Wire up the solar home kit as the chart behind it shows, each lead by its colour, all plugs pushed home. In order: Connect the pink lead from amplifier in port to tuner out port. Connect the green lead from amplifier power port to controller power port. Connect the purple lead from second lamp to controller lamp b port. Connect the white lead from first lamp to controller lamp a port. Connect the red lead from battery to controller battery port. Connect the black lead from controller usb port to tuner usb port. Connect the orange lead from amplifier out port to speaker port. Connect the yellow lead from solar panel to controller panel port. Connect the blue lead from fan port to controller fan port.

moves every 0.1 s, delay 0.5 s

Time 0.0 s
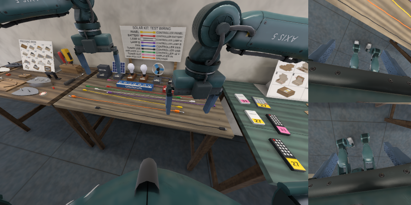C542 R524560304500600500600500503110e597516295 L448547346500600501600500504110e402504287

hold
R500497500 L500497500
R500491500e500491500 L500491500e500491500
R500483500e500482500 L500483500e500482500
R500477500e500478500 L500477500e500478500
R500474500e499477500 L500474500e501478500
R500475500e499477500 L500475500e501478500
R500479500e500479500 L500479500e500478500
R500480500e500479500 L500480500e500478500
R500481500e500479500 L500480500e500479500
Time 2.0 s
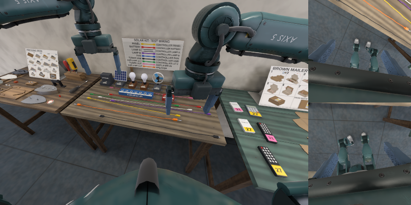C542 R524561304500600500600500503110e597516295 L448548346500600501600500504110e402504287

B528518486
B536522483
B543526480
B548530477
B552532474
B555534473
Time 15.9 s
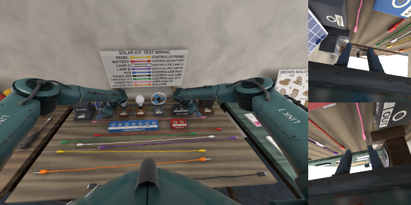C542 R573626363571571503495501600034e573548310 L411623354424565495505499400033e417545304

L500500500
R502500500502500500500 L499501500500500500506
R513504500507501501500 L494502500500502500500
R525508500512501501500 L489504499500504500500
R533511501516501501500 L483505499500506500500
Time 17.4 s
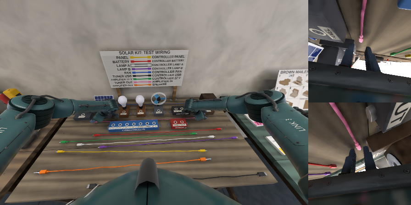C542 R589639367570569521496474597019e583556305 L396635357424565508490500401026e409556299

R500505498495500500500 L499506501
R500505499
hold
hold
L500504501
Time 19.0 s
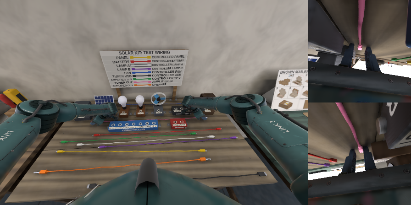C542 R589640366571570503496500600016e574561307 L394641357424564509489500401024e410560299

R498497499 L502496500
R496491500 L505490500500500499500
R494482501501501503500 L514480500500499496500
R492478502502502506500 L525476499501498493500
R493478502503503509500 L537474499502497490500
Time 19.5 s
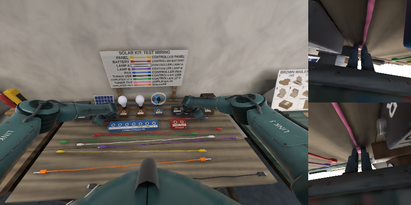C542 R588640366571571503496500600008e575560307 L394641357424564509489500401008e410560299

R492481503504505513500e517481497 L545476499502496487500e501481504
R492483504504506515500 L548478499502495485500e502483503
R491483504504505515500 L550478498502496484500e501486502
R491483504505505515500 L550478498502496484500e501489501
R491483504505506516500 L549478498502496484500e503490502
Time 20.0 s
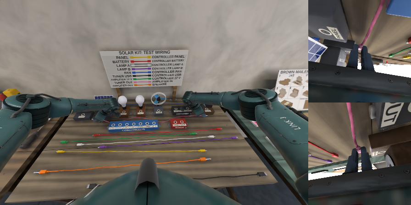C542 R585633366566575503498498600008e578556307 L403632357429570509490502400008e407554299

R492483504505506516500 L550480498502496484500e507492504
R492483504504505515500 L551481499502496484500
R491482504505505515500 L552486498502496484500
R490483504505505516500 L553492498502496484500
R489485505504505516500 L554497498502496484500
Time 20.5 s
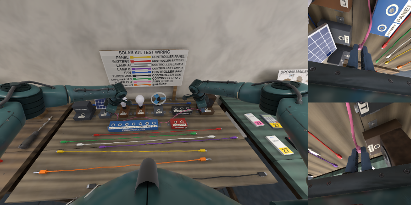C542 R581623368544590505510490599008e588547304 L429619356450587507499508400008e408546300

R488489505504505516500 L555500498502496484500e515506505
R485495507505506516500 L555502499503496484500e516507505
R483498507504506515500 L555501499503496484500e517508505
R481500508504506515500 L556501498503496484500e517509504
R481501509505505516500 L556501498502496484500e518511503
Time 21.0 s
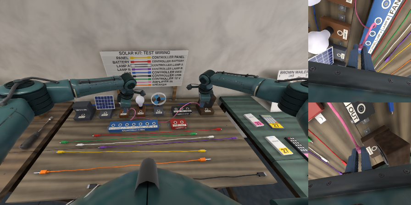C542 R576615370517598511523486596008e597544299 L457612355477597508510510401008e412545302

R481501509505505516500 L556501498502496484500e518512502
R481500508505505516500 L555501498503496484500e519512502
R480501508505505516500 L556501498503496484500e520512501
R480501508505506516500 L556501498503496484500
R481501508504506515500 L555501499503496484500
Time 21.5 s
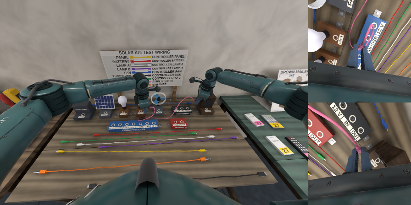C542 R567612374490598519537486592008e601545296 L487612353506599512520510403008e421548305

R483502507504505515500 L555501498503496483500
R487507506505505516500 L552503499503496483500
R492512504505505516500 L546508499503496484500e519517495
R497516501504505514500 L532518499502497487500
R499518500503504511500 L517526499502498489500
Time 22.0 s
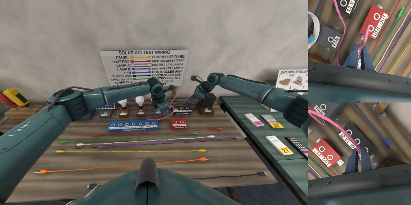C542 R556612378465589530550491586008e603551294 L518613352533593517530507405008e433555306

R499516500502502507500e500511496 L506525500502498493500
R499513500501501503500 L501518500501499497500
L500509500
hold
R500500500
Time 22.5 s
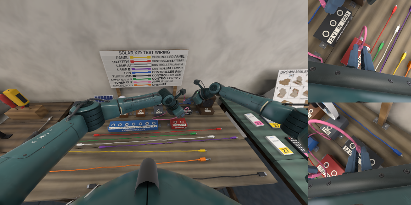C542 R551618381446574541559499581008e605560290 L541618351556580523538501407008e444565304

hold
R499501500 L500501500
R499505500 L500504500
R499510501 L501508500
R499511501 L501509500
R500510500 L500508500
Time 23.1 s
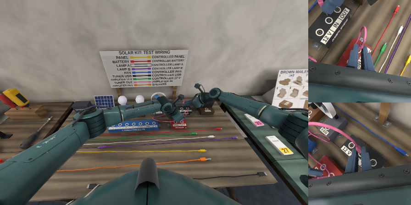C542 R551623381443571543560500580008e605563289 L542625351559577525539500408008e444571301

R500508500 L500506500
R500507500 L500506500
R500507500 L500507500
R501507500 L499507500
R501506500 L499506500
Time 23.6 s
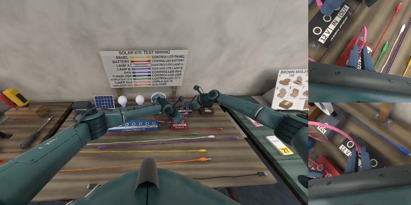C542 R551626381443571542560500580008e603565289 L542628351559577525539500408008e445572301

hold
hold
hold
R500507500 L499506500
R500510500 L499510500
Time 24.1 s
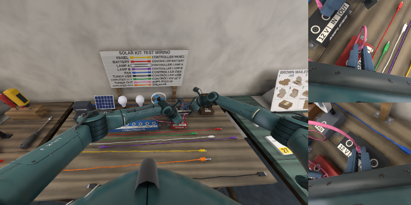C542 R551629381443570543560500580008e602568290 L542630352560576526539500408008e446574300

R500513500 L499513500
R500516500 L499515500
R500516500499500499500 L499515500
R500511500
R500507500 L499507500
R500504500 L499504500
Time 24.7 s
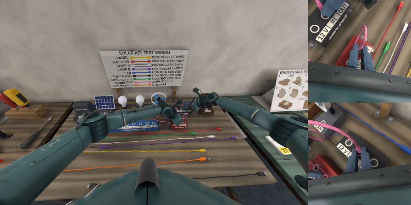C542 R551630382443570543560500580008e602568290 L543631352560576526539501408008e447574300

R500502500 L499502500
R500500500 L499500500
hold
hold
R500500500500500500510 L499500500500500500510
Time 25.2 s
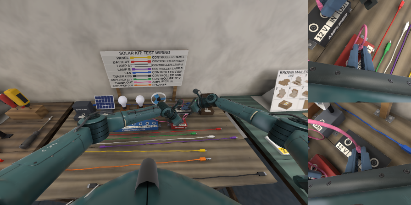C542 R551631382443569544560499580008e601569290 L543632352560575526539500408008e447575300

R500500500500500500509 L499500500500500500509
hold
hold
R501497499 L499497499
R503492497 L496492498
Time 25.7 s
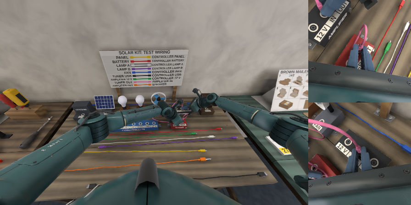C542 R551631381443570543560500580008e601569289 L542632351560576525539500408008e447575299

R508485494 L491483497500500501500e486489506
R512478491 L486475495e479484508
R511474489499499497500 L479472493499500503500
R508475488498497493500 L469472492498501506500
R504478488498495490504e509476500 L460474492497502510507
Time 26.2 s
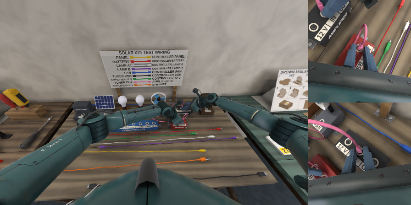C542 R551631381443570543560500580017e602568289 L542632351560576525539500408017e446574299

R500482488497494487500 L454478492496503513500
R498483488497494484500 L451480491496503515500
R498484487497494483500 L449481491496503515500e474473501
R499485487497493483500 L449486490496503515500
R498487486496493483500 L448493490496503515500
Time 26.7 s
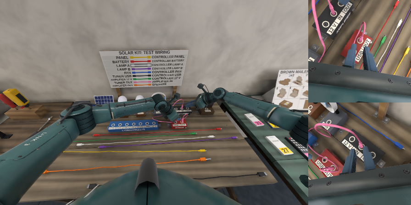C542 R555619376446573541559498581017e609561285 L532619348556580524539501408017e434567303

R497492485496493483500 L447499490495503516500
R496499483497493484500 L446503491496502516500
R496504482497494484500 L446506491496502515500e479488493
R496506481496494483500 L445506490496503515500
R496506482497493484500 L446505490495503516500
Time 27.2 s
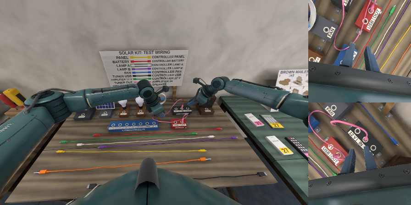C542 R555610369465588532547487587021e610549288 L506609344534592517533505406024e419554303

R496506481497493484500 L446505490496503516500
R496506481496494483500 L447505491496503515500
R495506481496494483500e484493513 L446506490496502515500e483493490
R496506481497494484500 L446506491496502515500e484492490
R496506481497493484500 L447505490496503516500e485493490
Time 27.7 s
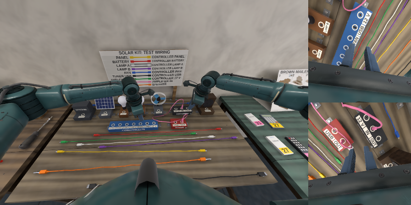C542 R553609360491597523531481593021e606544292 L477610339508599510527507404024e406547299

R496507481497493484500 L447504490496503516500
R495506481497494484500 L447505491496502515500
R495507481496494483500 L447506491496502515500
R496508483496494483500 L448506490497503515500
R496511485497494484500 L448508490497503515500
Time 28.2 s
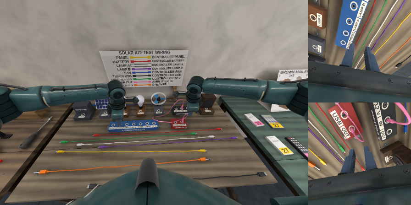C542 R551613350518597517514480597021e599541298 L448613333480598503521507402024e396544294

R496513486497493484500 L449511491496502515500e491501491
R497514487497493484500 L450515491496502516500e493502493
R497515487497494484500 L450518491496503515500e494504494
R497517488497494484500e471514507 L453519492497503514500
R496516490497494486500e470512506 L458518493497502513500e497510495
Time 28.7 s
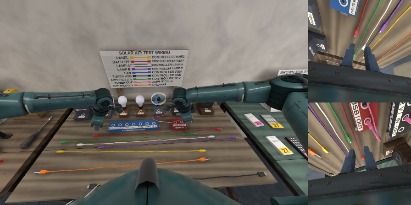C542 R548617340545588515496485599021e588542305 L419616328454589498514505401024e387543287

R497515491498496490500 L468518494498501510500e499511498
R498514494498498494500 L481516496499501506500e500510499
R500509498499499497500 L492508499500501503500
hold
hold
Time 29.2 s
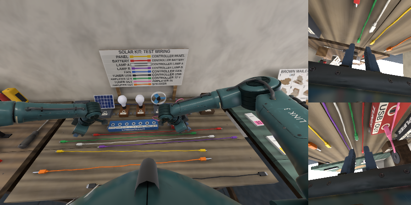C542 R547624333568572517481495598021e573547310 L392623324431572496508502400024e383544283

L500500500
hold
R505502501 L496502500
R514507504 L488505499
R523511508 L480508499
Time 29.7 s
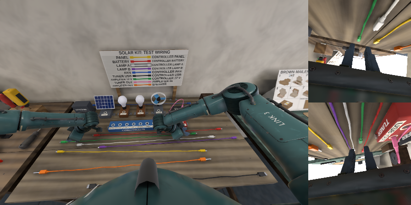C542 R546630330574564518476500597021e565552311 L382630322424564495506500400024e383548282

R529514510 L474511499500499500500e493506491
R526514509 L474512499e493509490
R518513505 L477512499500499500500e495509492
R508511503 L484512499e497507494
R504510502 L491512499e501506500
R502509501 L496511500e502506501
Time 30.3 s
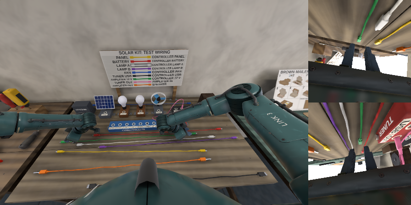C542 R551632332574564518477500597021e569553310 L378632322424564495507500400024e381549280

R501508500 L498509500e503504503
R501505500 L499506500e501503500
L500504500
hold
hold
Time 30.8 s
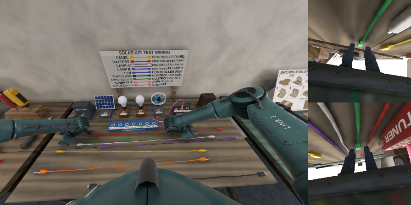C542 R560639335574564518477500597021e573555309 L367639321424564494508500400024e380553277

L500503500
R500502500500500500478 L500503500500500499475
hold
hold
hold
L499502501
